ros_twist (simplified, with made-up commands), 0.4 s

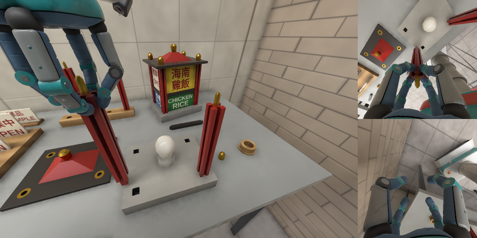R 388 -417 130, 1 0 -100, -19 98 0, 55, tips 0 -34 123, 34 0 123, 0 34 123, -34 0 123. L 265 168 238, -1 0 -100, 51 -86 -1, 13, tips 0 13 123, 14 0 122, 0 -14 122, -13 0 122. Base. Head 15 35. Camera 162 23 306, 79 21 -57, 26 -97 0

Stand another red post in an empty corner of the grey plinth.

right_twist: {linear: {x: 0.000, y: 0.000, z: 0.000}, angular: {x: 0.00, y: 0.00, z: 0.00}}
right_gripper: {position: 0.055}
right_thumb: {thumb_x: 0.000, thumb_y: 0.000, thumb_z: 0.000}
right_index: {index_x: 0.000, index_y: 0.000, index_z: 0.000}
right_middle: {middle_x: 0.000, middle_y: 0.000, middle_z: 0.000}
right_ring: {ring_x: 0.000, ring_y: 0.000, ring_z: 0.000}
left_twist: {linear: {x: -0.020, y: -0.052, z: -0.014}, angular: {x: -0.02, y: 0.00, z: 0.00}}
left_gripper: {position: 0.000}
left_thumb: {thumb_x: 0.000, thumb_y: 0.000, thumb_z: 0.000}
left_index: {index_x: 0.000, index_y: 0.002, index_z: 0.000}
left_middle: {middle_x: 0.000, middle_y: 0.000, middle_z: 0.000}
left_ring: {ring_x: 0.000, ring_y: 0.002, ring_z: 0.000}
cmd_vel: {linear: {x: 0.000, y: 0.000}, angular: {z: 0.000}}
head: {pan: 0.00, tilt: 0.00}
